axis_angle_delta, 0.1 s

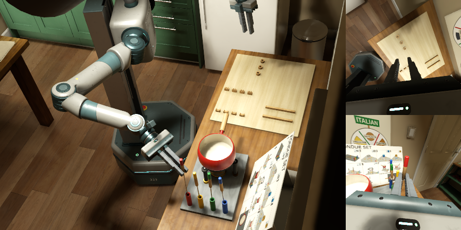R 329 -891 253, 69 -65 -31, -68 -73 0, 11. L 615 -90 270, 15 -13 -98, 75 -63 20, 30. Base. Camera 519 -1809 1588, -14 66 -74, 99 6 -13

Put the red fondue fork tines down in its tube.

right position: 0.0 0.0 -3.0; rotation: 0.72 0.30 -0.63 0.1; gripper: 0.0
left position: 0.0 0.0 0.0
base: 0.0 0.0 0.0
